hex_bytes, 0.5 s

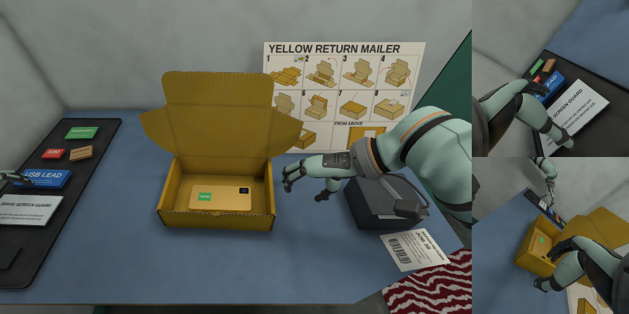R 131 356 232, -13 99 4, -93 -14 34, 45, tips 12 11 104, 17 68 106, 4 68 105. L -504 434 257, 0 100 0, -4 0 -100, 81, tips 12 13 102, 18 -91 103, 3 -92 104. Base. Head 0 35. Camera 1285, 0 74 67, 100 0 0

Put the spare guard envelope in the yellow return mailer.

8008008008008008007258008008008008008008008008007FB7FD9767FD80180E000800800800800800800800800800800800800800800
